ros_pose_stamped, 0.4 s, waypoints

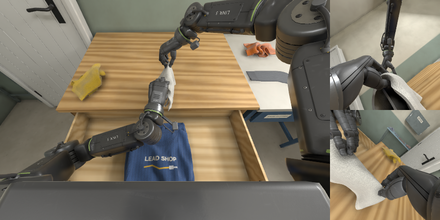R 595 -11 268, 0 0 -100, 3 100 0, 4, tips 13 29 105, 18 45 106, 4 46 105, -11 39 102, -23 40 92. L 468 -5 278, 86 -20 -48, -47 10 -88, 2, tips 12 -29 105, 17 -45 106, 2 -43 107, -11 -39 103, -23 -40 92. Base. Head 0 57. Camera 124 0 637, 54 0 -84, 0 -100 0
right_pose: {position: {x: 0.5952, y: -0.0113, z: 0.2683}, orientation: {x: 0.016, y: 1.000, z: -0.001, w: 0.001}}
right_gripper: {position: 0.0044}
right_thumb: {thumb_x: 0.0126, thumb_y: 0.0285, thumb_z: 0.1055}
right_index: {index_x: 0.0179, index_y: 0.0454, index_z: 0.1063}
right_middle: {middle_x: 0.0037, middle_y: 0.0458, middle_z: 0.1052}
right_ring: {ring_x: -0.0110, ring_y: 0.0387, ring_z: 0.1018}
right_little: {little_x: -0.0228, little_y: 0.0398, little_z: 0.0918}
left_pose: {position: {x: 0.4677, y: -0.0054, z: 0.2776}, orientation: {x: -0.537, y: 0.671, z: -0.400, w: 0.319}}
left_gripper: {position: 0.0024}
left_thumb: {thumb_x: 0.0116, thumb_y: -0.0289, thumb_z: 0.1055}
left_index: {index_x: 0.0174, index_y: -0.0446, index_z: 0.1060}
left_middle: {middle_x: 0.0022, middle_y: -0.0431, middle_z: 0.1070}
left_ring: {ring_x: -0.0112, ring_y: -0.0389, ring_z: 0.1028}
left_little: {little_x: -0.0233, little_y: -0.0400, little_z: 0.0918}
base: {forward: 0.0000, left: 0.0000, turn_left: 0.000}
head: {pan: -0.001, tilt: 1.001}

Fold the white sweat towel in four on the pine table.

right_pose: {position: {x: 0.6012, y: -0.0114, z: 0.2863}, orientation: {x: 0.016, y: 1.000, z: 0.002, w: 0.002}}
right_gripper: {position: 0.0000}
right_thumb: {thumb_x: 0.0134, thumb_y: 0.0449, thumb_z: 0.1000}
right_index: {index_x: 0.0169, index_y: 0.0351, index_z: 0.1024}
right_middle: {middle_x: 0.0033, middle_y: 0.0417, middle_z: 0.1037}
right_ring: {ring_x: -0.0108, ring_y: 0.0387, ring_z: 0.1021}
right_little: {little_x: -0.0227, little_y: 0.0405, little_z: 0.0918}
left_pose: {position: {x: 0.4737, y: -0.0054, z: 0.2956}, orientation: {x: -0.536, y: 0.669, z: -0.402, w: 0.321}}
left_gripper: {position: 0.0000}
left_thumb: {thumb_x: 0.0141, thumb_y: -0.0458, thumb_z: 0.0997}
left_index: {index_x: 0.0167, index_y: -0.0345, index_z: 0.1019}
left_middle: {middle_x: 0.0034, middle_y: -0.0362, middle_z: 0.1037}
left_ring: {ring_x: -0.0108, ring_y: -0.0378, ring_z: 0.1023}
left_little: {little_x: -0.0232, little_y: -0.0403, little_z: 0.0918}
base: {forward: 0.0000, left: 0.0002, turn_left: 0.000}
